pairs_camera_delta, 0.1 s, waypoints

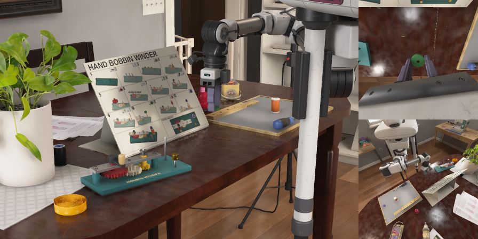R 106 -42 1813, 0 96 29, 44 -26 86, 33. Base. Camera 583, -1 -96 -27

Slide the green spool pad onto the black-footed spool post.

position x=-19 y=+7 z=-22 rotation rx=-0.7 ry=-1.7 rz=-0.7 grip=-33 | base forward=-1 left=+0 turn_left=+0.0
